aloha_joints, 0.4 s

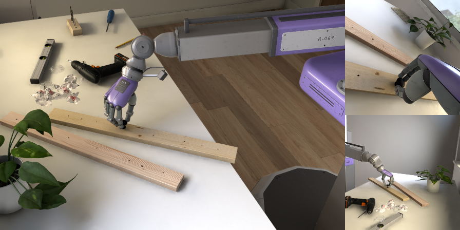R joints -70 84 244 31 -62 -58, 223 768 47, 0 -1 -100, -49 87 -1, 20, tips 15 31 121, 21 66 123, 4 67 122, -13 62 120, -28 64 108. Torso joints 578. Camera -674 1044 842, 69 -34 -63, -41 -91 5
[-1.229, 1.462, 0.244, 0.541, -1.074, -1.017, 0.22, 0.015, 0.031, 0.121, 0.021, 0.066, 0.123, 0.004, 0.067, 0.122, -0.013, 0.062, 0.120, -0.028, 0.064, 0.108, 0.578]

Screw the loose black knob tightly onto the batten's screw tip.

[-1.358, 1.454, 0.201, -0.150, -0.825, 0.251, 0.06, 0.016, 0.044, 0.117, 0.021, 0.059, 0.121, 0.004, 0.062, 0.121, -0.013, 0.063, 0.120, -0.028, 0.064, 0.108, 0.578]
